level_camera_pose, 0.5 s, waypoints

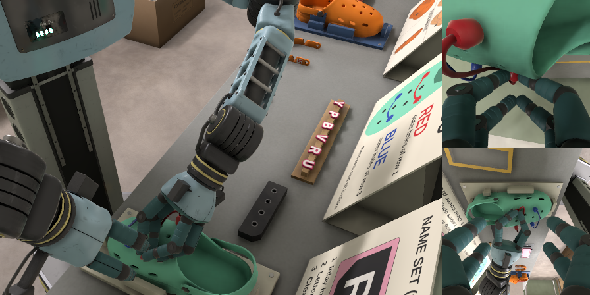R -142 477 320, 18 91 37, -90 0 44, 70, tips 19 -43 131, 19 43 131, -19 43 131, -19 -42 131. L -104 603 396, -57 65 -50, 69 5 -72, 7, tips 17 9 130, 19 -14 130, -19 -6 131, -19 7 131. Base. Camera 718, 0 69 72, 100 0 0
R464619330518591537410500544070t500500500i500500500m500500500r500500500 L474651349443565450569505428007t500500500i500500500m500500500r500500500 B500500500

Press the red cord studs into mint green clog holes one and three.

R465619330518591536410500544070 L477641352443565449569505428080t503546497i500470500m500463500r500535500
